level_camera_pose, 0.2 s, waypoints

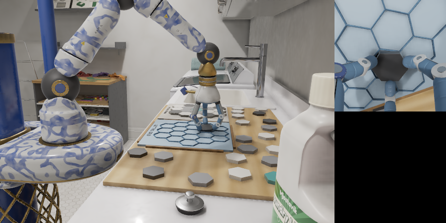R 142 286 960, 3 99 10, 86 -8 50, 44, tips 0 -31 146, 26 15 146, -25 15 146. Base. Camera 328, 0 24 97, 100 0 0
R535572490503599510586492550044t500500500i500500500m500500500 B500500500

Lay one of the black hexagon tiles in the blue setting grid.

R535572490503599510586492550024t500506498i492495497m507495497
